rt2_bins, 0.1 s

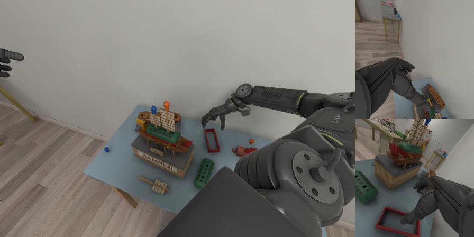R 327 -470 137, -11 24 -96, 78 63 7, 74, tips 13 -4 105, 20 82 106, 5 82 105, -8 34 55, -18 33 50. L 520 4 541, 10 -81 -58, -88 -35 33, 81, tips 13 10 103, 18 -89 104, 3 -90 105, -11 -90 102, -24 -88 86. Base. Head -42 47. Camera 112 -55 668, 51 -45 -74, -67 -75 0

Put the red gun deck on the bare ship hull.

0 127 126 117 125 129 137 21 128 128 128 128 128 128 128 128 128 128 128 128 128 128 128 128 128 128 128 128 128 0 128 128 128 128 128 128 128 128 128 128 128 128 128 128 128 128 128 128 128 128
